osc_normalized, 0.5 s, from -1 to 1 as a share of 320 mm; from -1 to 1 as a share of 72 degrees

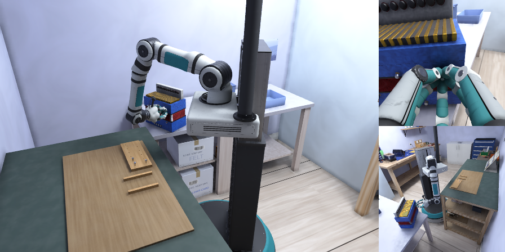R 383 -397 807, -50 -84 -22, -33 42 -84, 4, tips 0 -10 146, 10 -3 147, 7 8 147, -5 8 147, -9 -3 147. Base. Camera 38 1203 1510, 10 -89 -44, -99 -11 -1

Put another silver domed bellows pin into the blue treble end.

[-0.008, -0.018, -0.007, 0.000, 0.000, 0.000, 1.00, 0.000, 0.000, 0.000, 0.000, 0.000, 0.000, 0.000, 0.000, 0.000, 0.000, 0.000, 0.000, 0.000, 0.000, 0.000, 0.000, 0.000, 0.000]
